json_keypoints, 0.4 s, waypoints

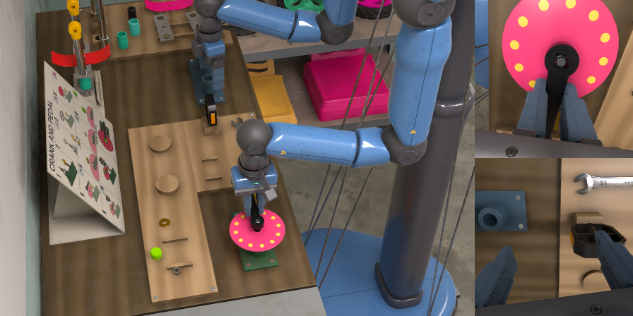R 393 -283 974, 0 0 -100, -17 99 0, 88. L 379 169 939, 0 0 -100, 100 -1 0, 19. Base. Camera 644 1333 2295, -14 -69 -71, -98 20 -1
{"right": {"points": [393.4, -283.5, 1094.0, 402.5, -336.4, 973.8, 384.3, -229.9, 974.1]}, "left": {"points": [379.6, 168.9, 1058.7, 399.0, 168.9, 938.7, 359.8, 169.2, 938.8]}, "base": [0.0, 0.0, 0.000]}

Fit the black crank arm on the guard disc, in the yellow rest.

{"right": {"points": [393.4, -283.6, 1094.0, 402.5, -336.4, 973.8, 384.2, -230.0, 974.2]}, "left": {"points": [379.1, 168.7, 1048.3, 393.0, 168.6, 928.3, 364.8, 168.9, 928.3]}, "base": [0.0, -0.1, 0.000]}
